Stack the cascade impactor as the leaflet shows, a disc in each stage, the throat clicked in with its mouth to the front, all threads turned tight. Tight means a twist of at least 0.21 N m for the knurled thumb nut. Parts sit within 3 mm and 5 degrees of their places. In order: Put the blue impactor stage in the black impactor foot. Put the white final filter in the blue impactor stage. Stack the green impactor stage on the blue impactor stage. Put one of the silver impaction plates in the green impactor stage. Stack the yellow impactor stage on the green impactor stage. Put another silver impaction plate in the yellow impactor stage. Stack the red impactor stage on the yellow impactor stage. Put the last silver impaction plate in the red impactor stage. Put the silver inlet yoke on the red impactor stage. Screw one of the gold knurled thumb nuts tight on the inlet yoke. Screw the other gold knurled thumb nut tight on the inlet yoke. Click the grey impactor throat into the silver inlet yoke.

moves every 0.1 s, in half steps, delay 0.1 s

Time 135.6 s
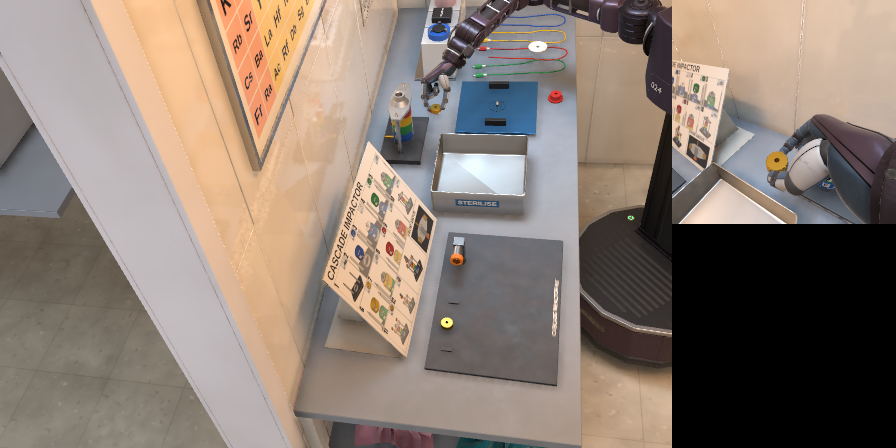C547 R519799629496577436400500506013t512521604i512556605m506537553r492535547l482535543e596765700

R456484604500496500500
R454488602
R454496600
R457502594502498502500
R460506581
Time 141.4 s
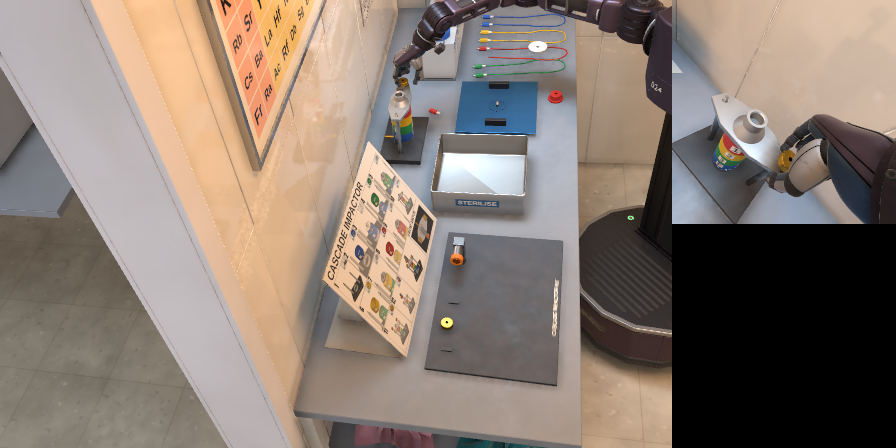C547 R504805663499600496400499499018t513520604i513564606m506537555r492535549l482535544e590762693

R510500533r500500502l500500502
R511500528t500499500i500491499
R485500517i500489499
R456498506i500489499r500500501
R461498489i500497500m500500501r500500502l500500501
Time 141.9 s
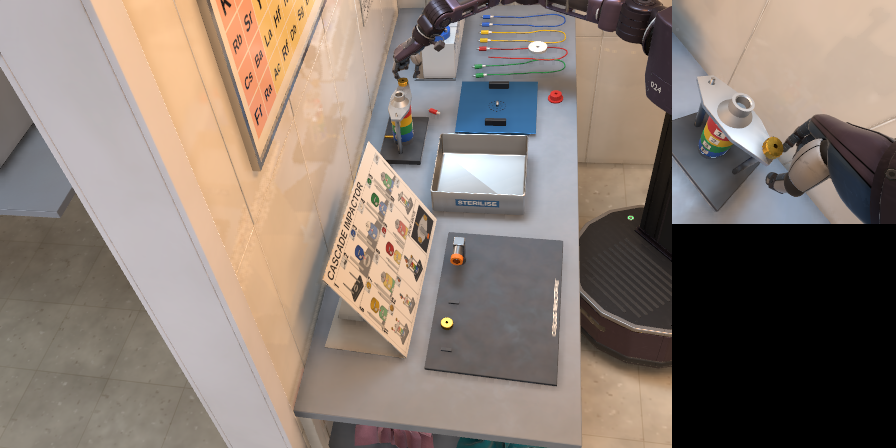C547 R505805670500600500400500499019t513519604i512564605m506536559r492534551l482533547e590761694

R486500478i500502500m500500502
R501498473l500500501
R502498469i500503500r500500502l500500501
R494498469t504504500
R492500471t506506500
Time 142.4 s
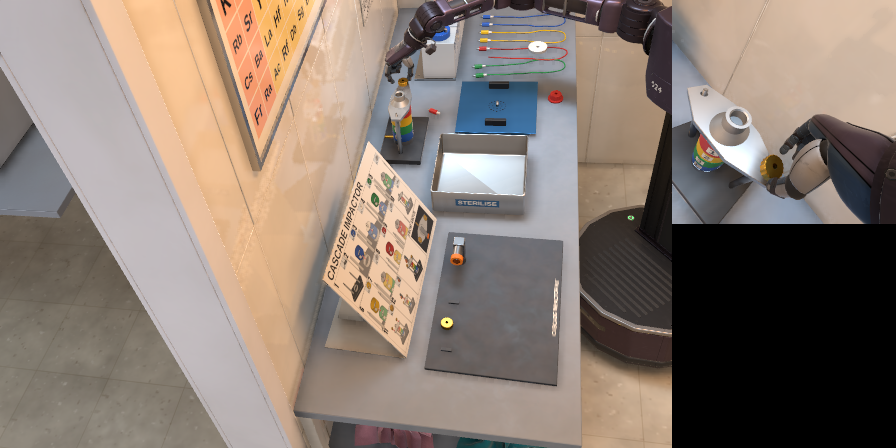C547 R499805667500600500400500499021t509514604i513559605m506536561r492534553l482533548e586761688

R521500480t506509500
R549500489t504511499
R544498508t500504500m500500501l501500501
R518496519t499499500
R501498526t498497500
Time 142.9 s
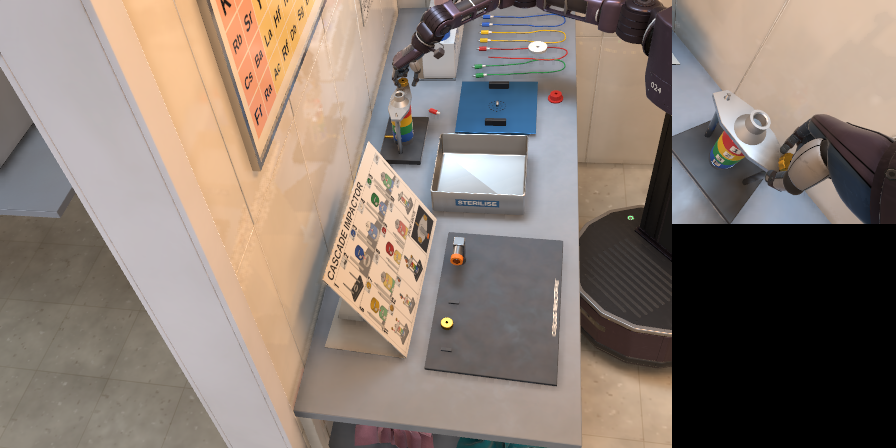C547 R504805662499600500400499499015t515521604i513562605m506536561r492534555l482533549e589761692

R502500532i499497500
R512500532i499495500
R513500528
R485498517i500490499
R454498507i501489499
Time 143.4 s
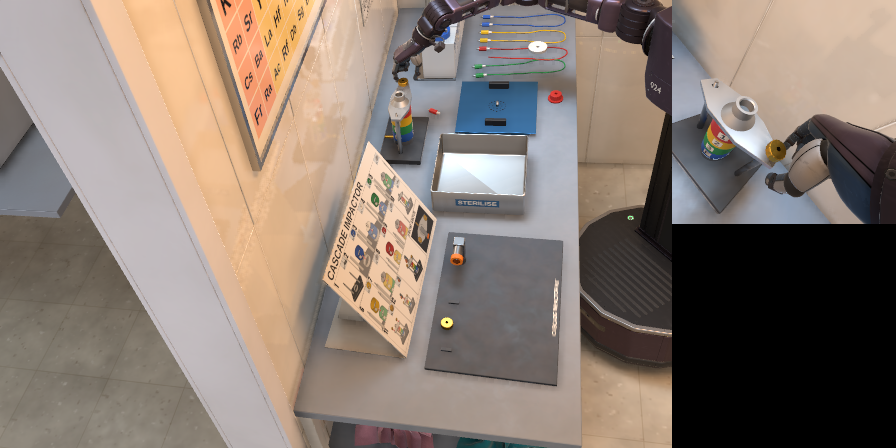C547 R505805669500600500400500499021t513518604i512567606m506536562r492534555l483533550e591762695

R461500489i500497499
R486500478i500501500
R503498473i500503500
R502496469t503502500
R494498469t504504500e489492484
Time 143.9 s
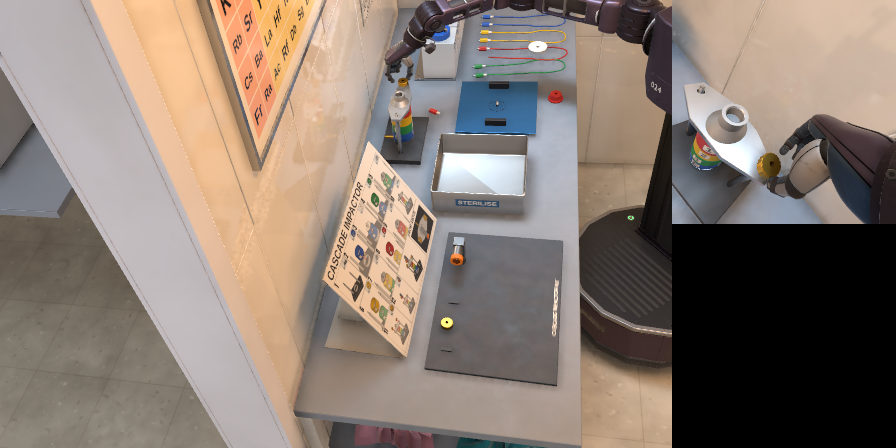C547 R499805668500600500400500499020t509515604i513559605m506536562r492534555l483533550e586762689

R492498471t505506500
R518498478t506509500
R549500489t504511500
R544498508t501503500
R518496519t499499500
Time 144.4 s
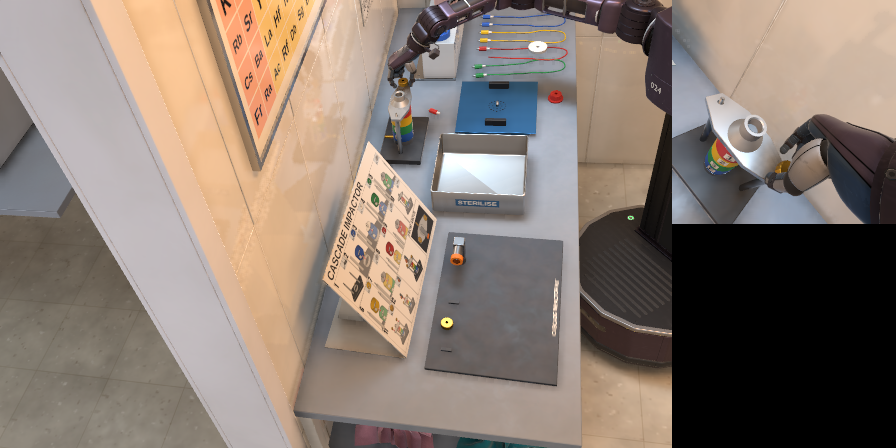C547 R502805662500600500400500499016t514520605i513560605m506536562r492534555l483533550e588761690

R501500526t498497500
R502500532i499497500
R513500534
R513500528i499493500
R485498517i500490499
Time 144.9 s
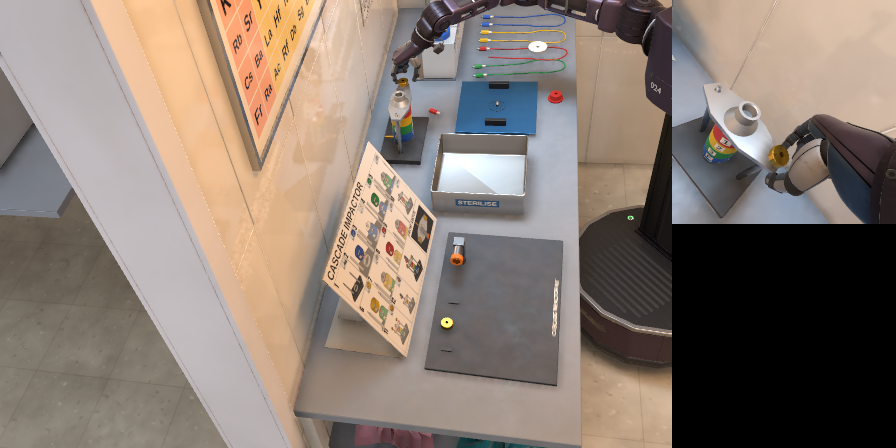C547 R504805667500600500400500498021t513518605i513568606m506536562r492534555l483533550e591761694

R454498507i501489499
R459500489i501497500
R486500478i500501500
R503498473i500503500
R502496469t503502500
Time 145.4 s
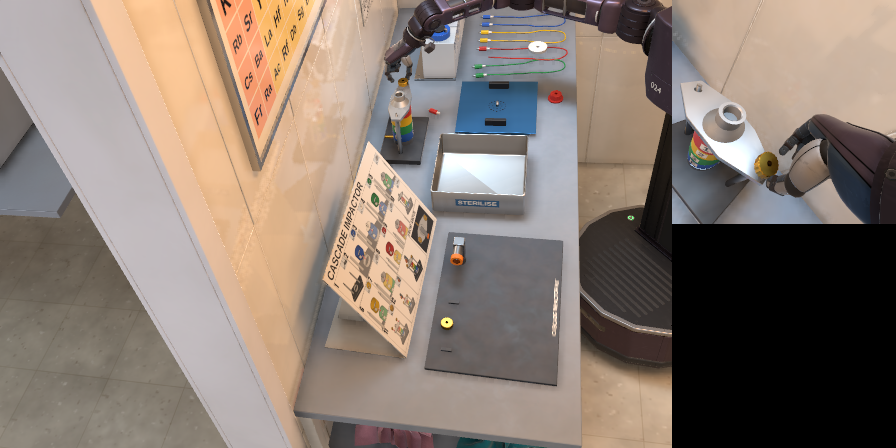C547 R498805669500600500400500499018t511516605i513558605m506536562r492534555l483533550e586761689

R494498469t504504500
R492498471t506506499
R520500478t506509499
R549500489t504511499
R544498508t500503500
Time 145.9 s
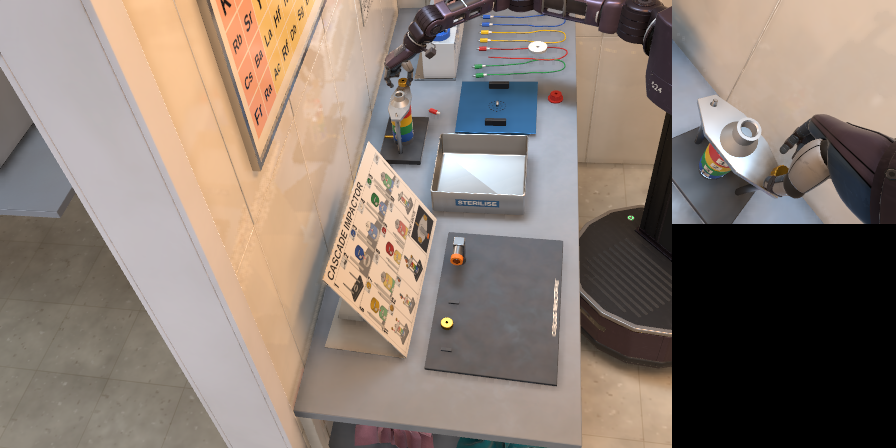C547 R498805662500600500400500499021t513514605i513560605m506536562r492534555l483533550e586761688

R517496517t499499500
R501500514t498497500
R500500510i499497500
hold
Ri499496500
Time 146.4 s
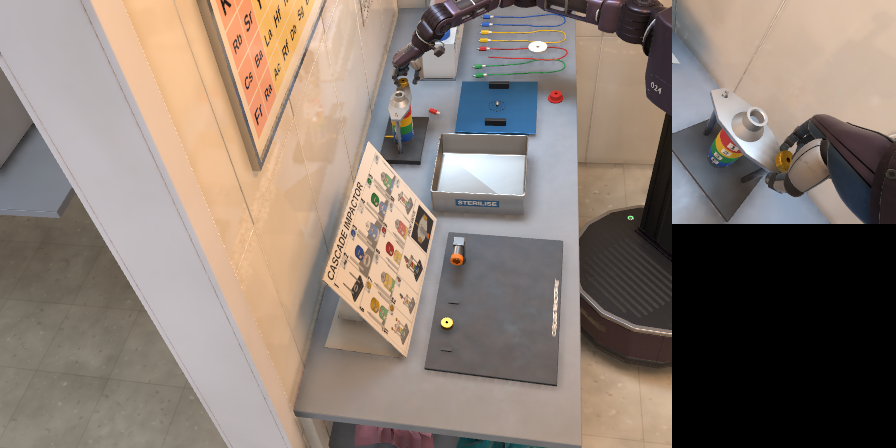C547 R504805663500600500400500498018t513519604i514563605m506536562r492534555l483533550e589762692

hold
Ri499494499
hold
R504500511i499493499
R506502523
R510504531i499492498
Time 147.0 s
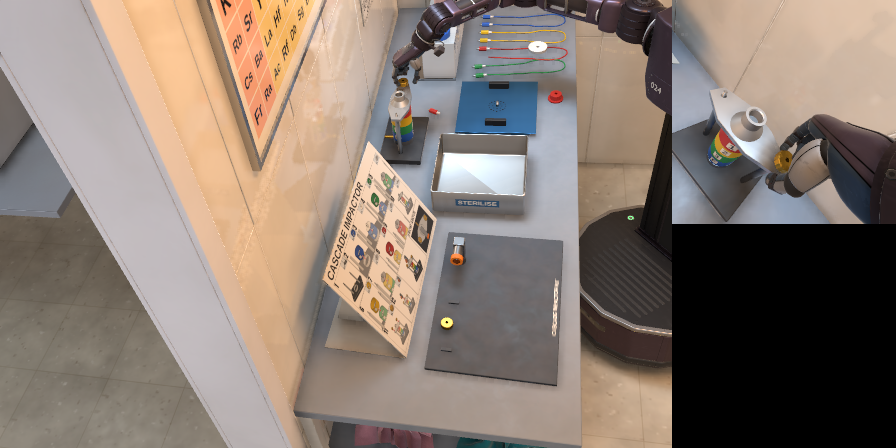C547 R504805664500600500400500498019t513518604i513564606m506536562r492534555l483533550e589762693

R516504532i499490498
R502500522i500487498
R467498510i501487498
R455498496e463492456
R472500483i500501500
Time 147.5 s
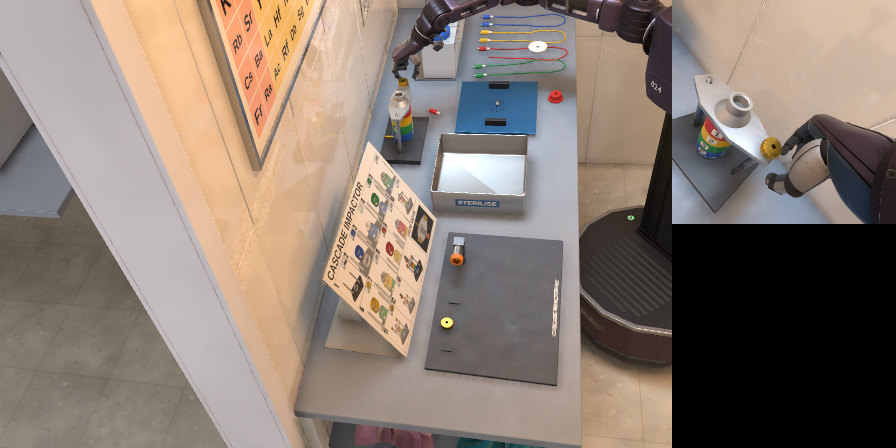C547 R502805670500600500400500499015t513518604i513556604m506536562r492534555l483533550e589762693

R496498476i500506501
R505498471
R498498468t504503500i500504501
R490498469t505505501i500502501
R503498475t506507501
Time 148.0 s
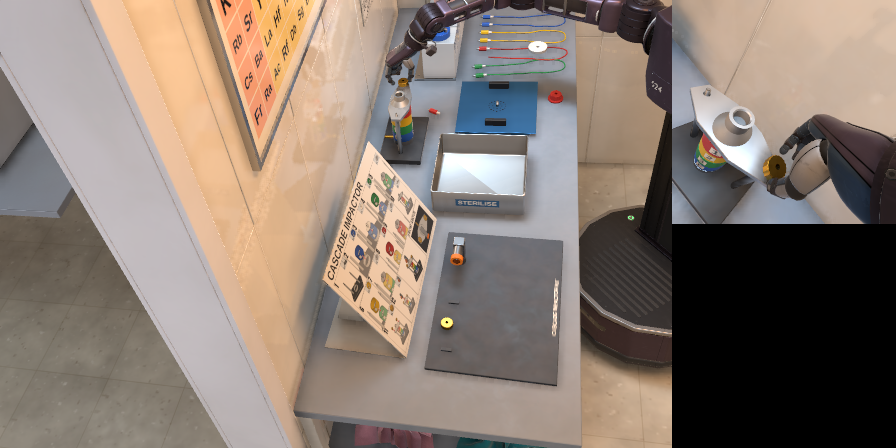C547 R499806666500600500400500499022t508513604i513559605m506536562r492534555l483533550e586761688

R537498483t505511500
R549498499t502507499
R531498514t500501499
R508498523t498498500
R501500528
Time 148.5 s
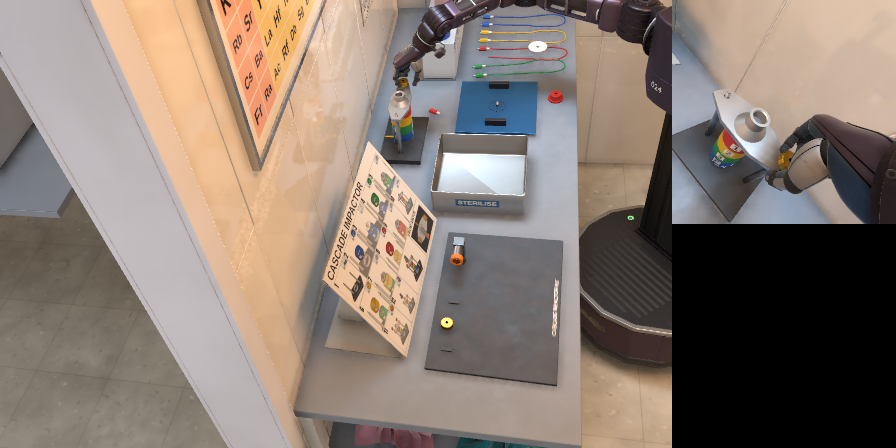C547 R504805663499600500400499499016t515521604i513563606m506536562r492534555l483533550e589761692

R506500533i499496499
R514500532
R500500522i499491499
R468498512i500489499
R455496498i500491499
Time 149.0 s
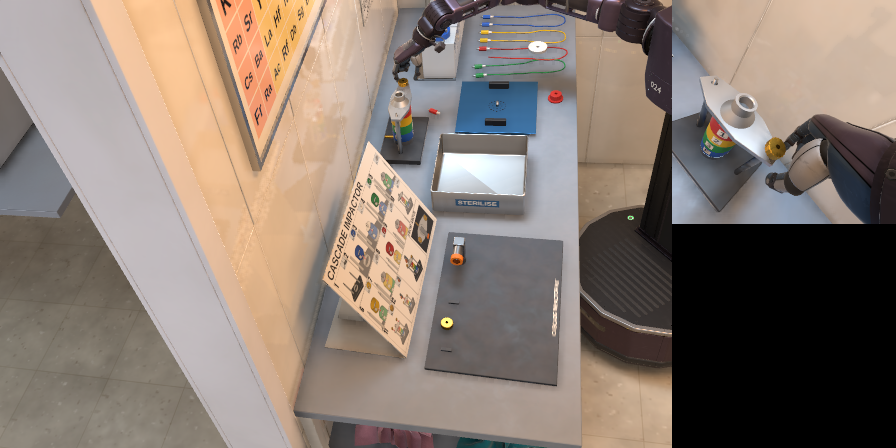C547 R504806670500600500400500499019t513518605i512564605m506536562r492534555l483533550e591762695

R473498485i500499500
R496500476i500503501
R505498471
R498498468t504502500i500502500
R490500467t506503500
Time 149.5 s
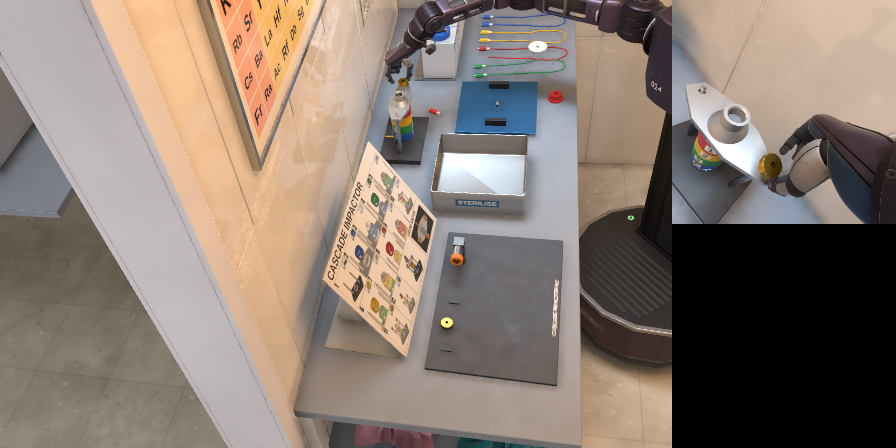C547 R499805667500600500400500499020t508516605i512560606m506536562r492534555l483533550e586761689

R503500473t508506499
R537500481t507510499
R551498499
R531498514t499501500
R508498523t498499500
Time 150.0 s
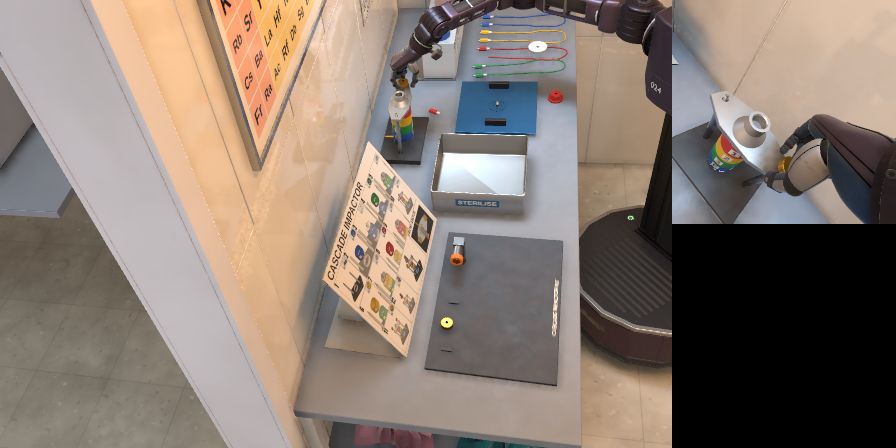C547 R503806662500600500400500499016t515519604i513560605m506536562r492534555l483533550e588762691

R502500530
R507500535
R515500534t499499500i499494499
R500498522i499491499e502494500
R465498511i500489499e474490468
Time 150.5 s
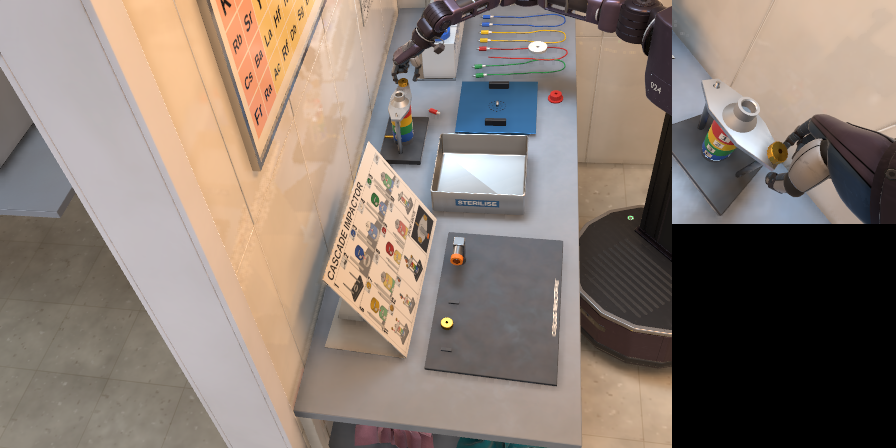C547 R504806668500600500400500499021t513519604i512567606m506536562r492534555l483533550e591762695

R455498496
R475500484i501500500
R498498476
R503496471i500503500
R498498468t504502500
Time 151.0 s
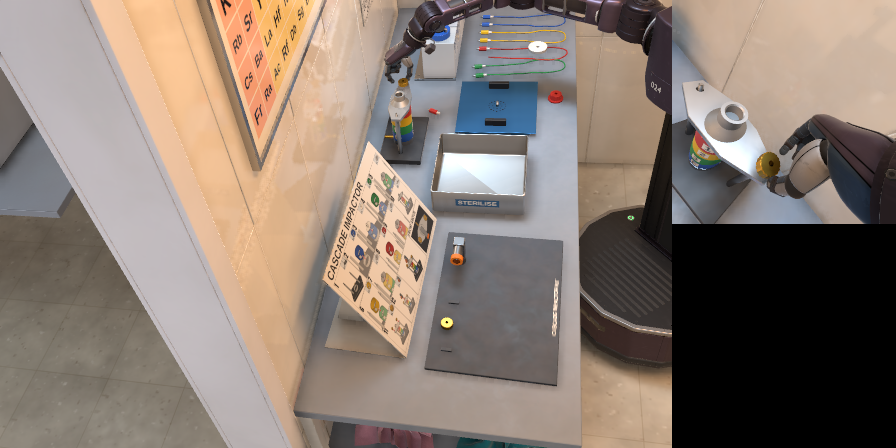C547 R499806668500600500400500499019t509516604i513559605m506536562r492534555l483533550e586761689

R490498467t506504500
R505498473t507508500
R537500483t506511500
R551500499
R531496514t499501500
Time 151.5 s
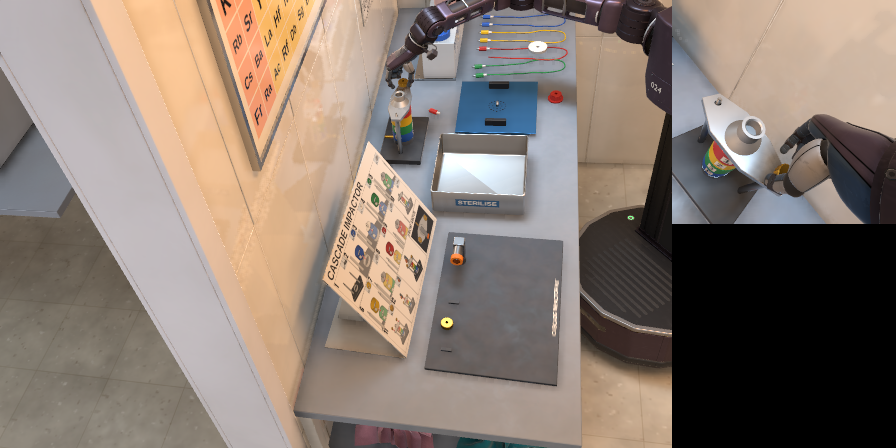C547 R501806662500600500400500499017t514518604i512561605m506536562r492534555l483533550e587760689

R508496523t498498500
R502500530i500497500
R506500533
R514500532t499499500i499494500
R500500522i499490499
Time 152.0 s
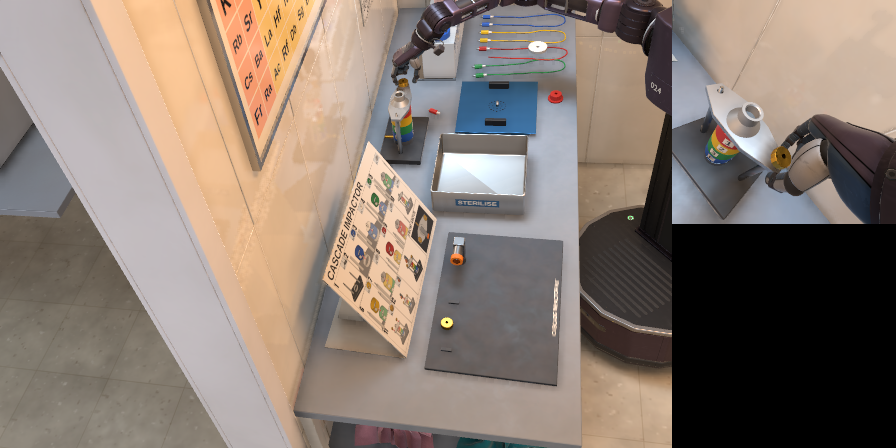C547 R504805666500600500400500498020t513519604i513567606m506536562r492534555l483533550e590761694

R468498512i500489499
R455498498i501492499
R472500483i501500500
R497500482i500503500
R506496487
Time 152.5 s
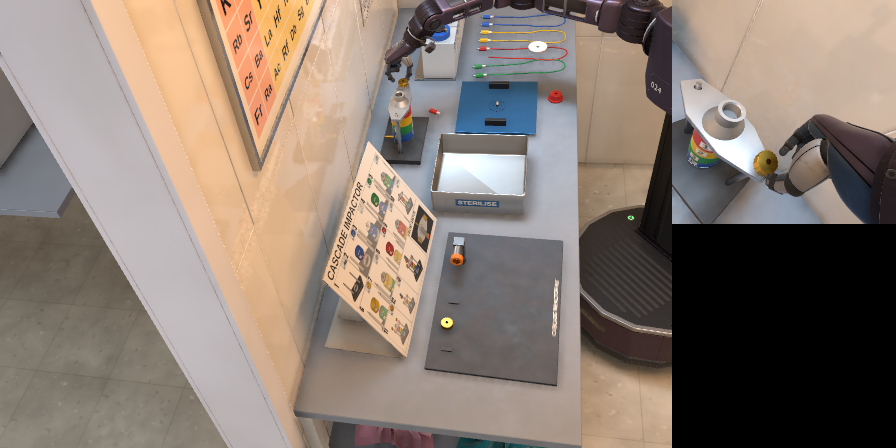C547 R498806669500600500400500499017t511517604i513557605m506536562r492534555l483533550e586761689

Rt504502500
R501498496t505503500
hold
R501500496t505504500
R499500484500498500500t505505500
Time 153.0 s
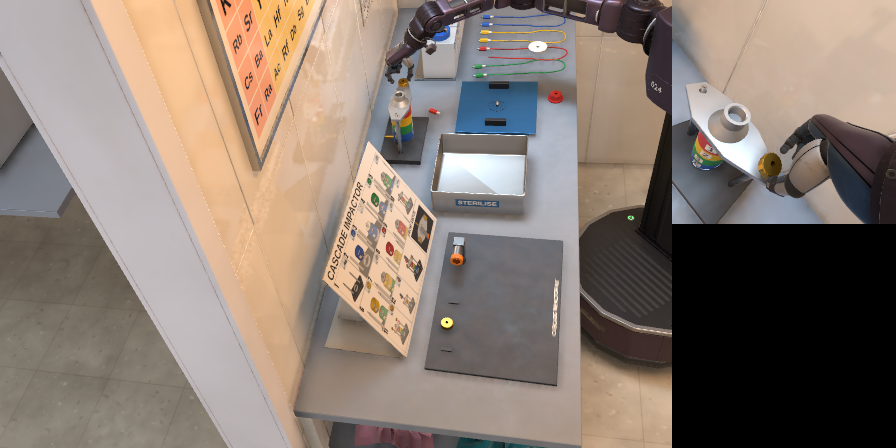C547 R499806668500600500400500499020t510515605i512560605m506536562r492534555l483533550e587761689

R499502472500494500500
R494500467500492500500t506507499
R492500471500492500500t506509499
R521500482500494500500t504510499
R552500494500494500500t501507499
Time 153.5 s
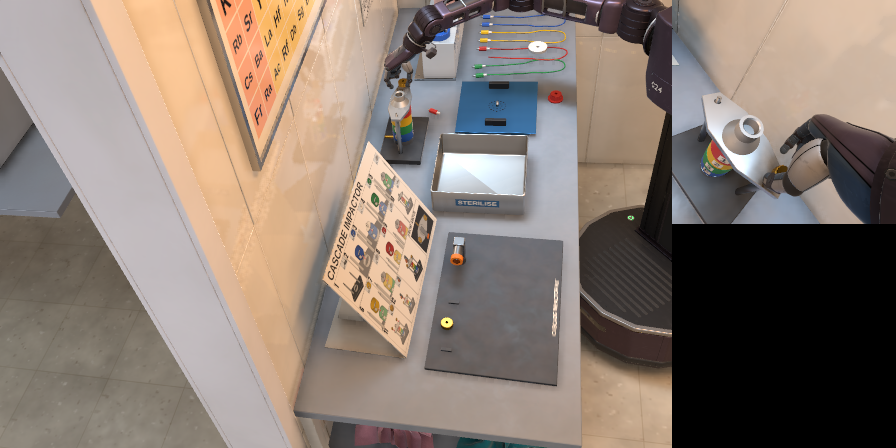C547 R498806662500600500400500494017t516519604i512560605m506536562r492534555l483533550e585761687

R545498510500494502500t498500500
R516496519500492502500t496497500
R499500527500492500500t496496500
R500500533500494498500
R507500535500494498500
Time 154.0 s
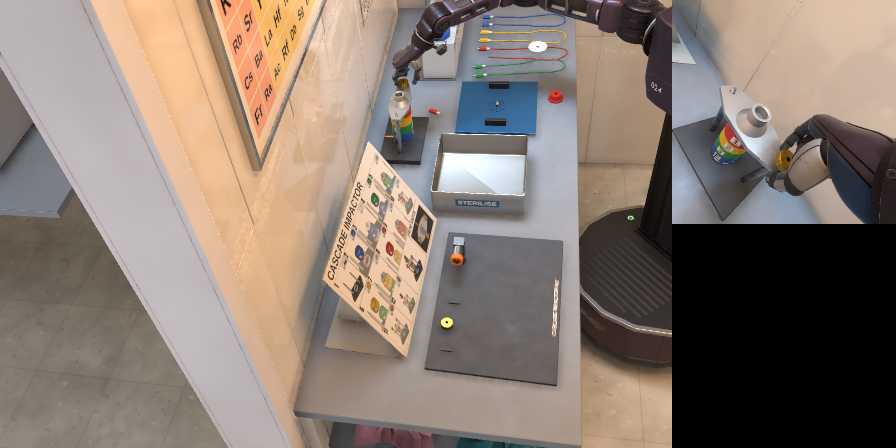C547 R504806665499600500401499487018t513519604i513565605m506536562r492534555l483533550e590762693

R508498529500494500500i500493500
R483498515500494500500i500490500
R455498500500492500500i501489500e461494452
R462500483500492500500i500496500e466492458
R489498476502492502500i500501500
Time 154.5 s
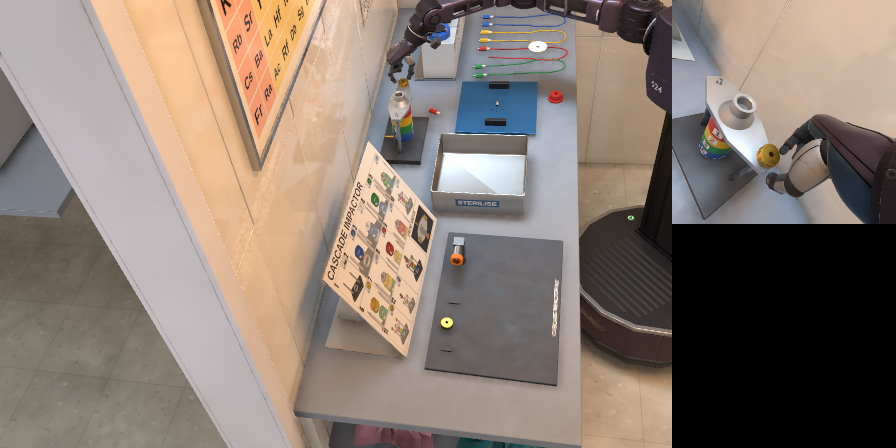C547 R500806670500600500402500482016t513518604i513559606m506536562r492534555l483533550e588762691

R507498472500494502500i500503500
R508498468500494500500
R500498465500492500500t505504501
R500498467500492500500t506506501
R526498485500492500500t507509500
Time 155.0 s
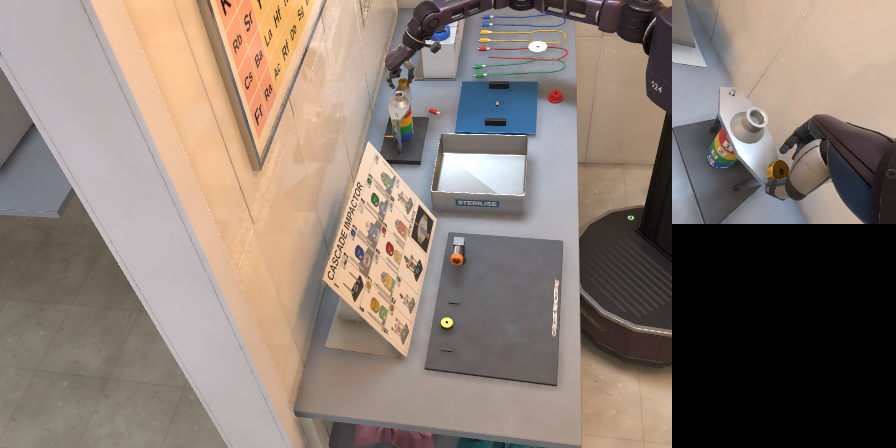C547 R499806663500600500403500475025t510511605i513560606m506536562r492534555l483533550e586761688

R551500503500492500500t504510499
R542498519498492502500t500503499
R513496524498494500500t498499500
R493498526500494500500t497497500
R491500530502494500500
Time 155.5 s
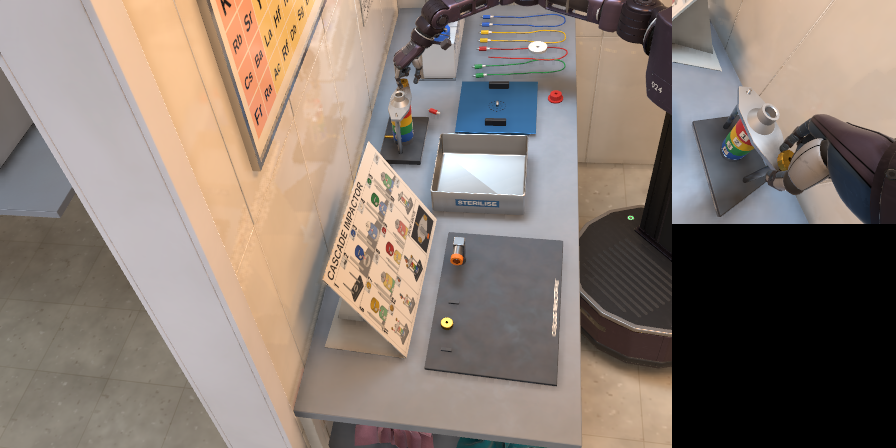C547 R505806664500600500405500468017t514520604i514563606m506536562r492534555l483533550e590762694

R500500533500492500500i499496499
R504500530500492500500i499493499
R480500512502494500500i499491499
R455498490502494500500i500489499
R465498474500494500500i500496499
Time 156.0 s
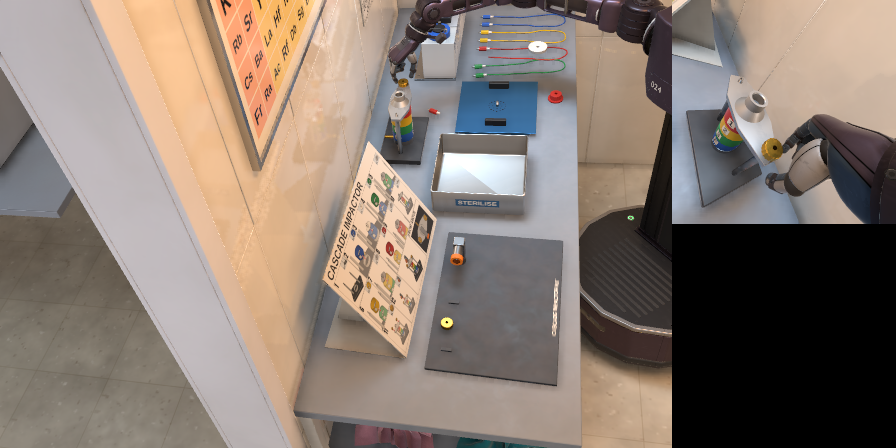C547 R501806670500600500407500462017t513518604i512560605m506536562r492534555l483533550e589762692

R495500472500492500500i500501500
R514498475500492500500
R517498470500492500500t504503500
R508498466500494500500t506504500
R506498468500494500500t507506500
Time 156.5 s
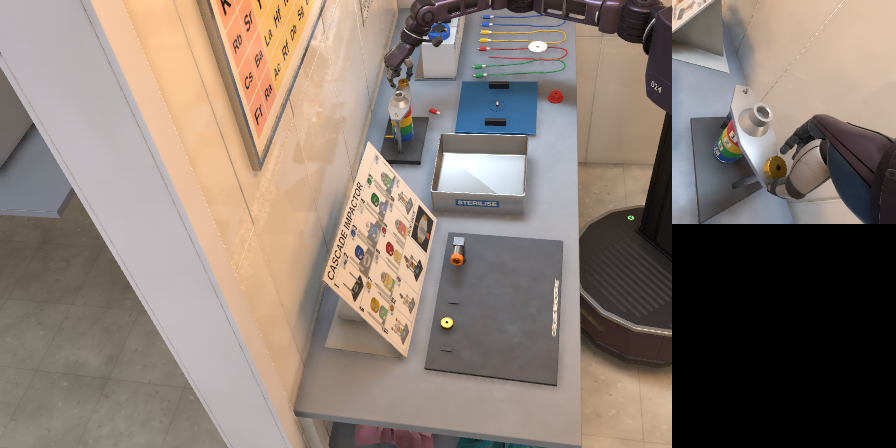C547 R500806664500600500410500456022t508513605i512560605m506536562r492534555l483533550e585762687

R526500489500492500500t506509499
R549500513500492500500t503509499
R538498527500492500500t499502500
R506496523498494500500t498498500
R486498523500494500500e491496485
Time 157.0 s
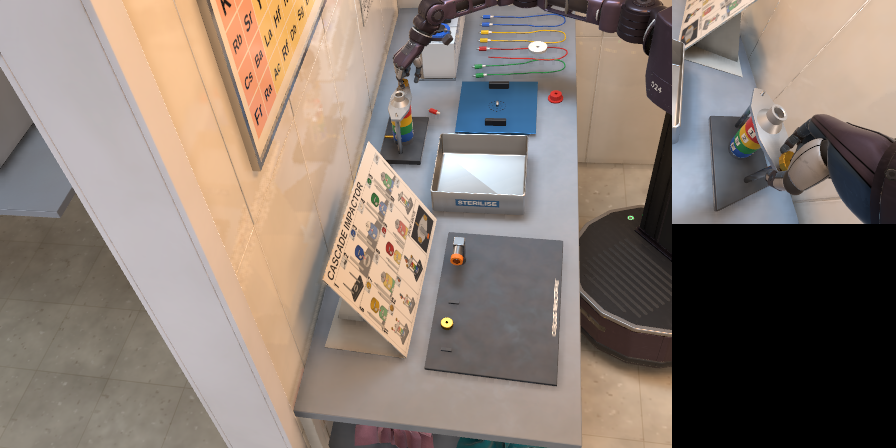C547 R506806664500600500413500450016t515520604i513562605m506536562r492534555l483533550e589763693

R485500529500494500500e489494486
R494500534500492500500
R497498529500494500500i500494499
R476498504502494500500i500492499
R457498478502494500500i501490499
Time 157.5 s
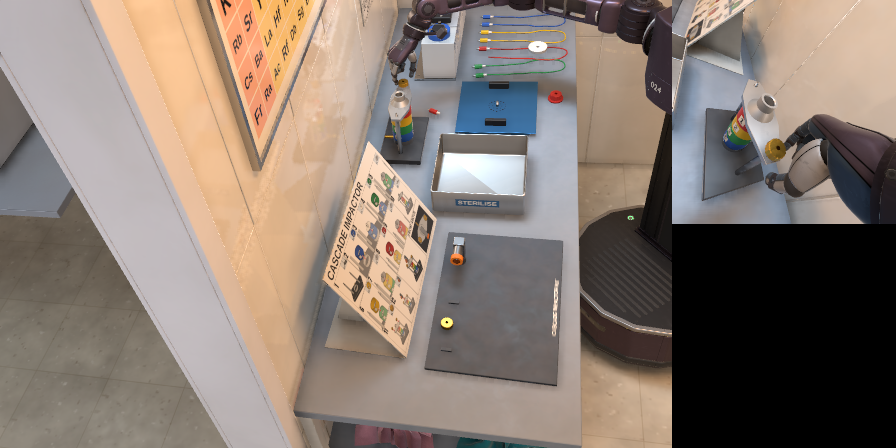C547 R502806671500600500416500445019t513518604i512565605m506536562r492534555l483533550e587762690

R471500467502492500500i501496500
R501500471500492502500i500500501
R520498478500492502500i500502500
R521498474500492500500i500502500
R514498469500494500500t505505501
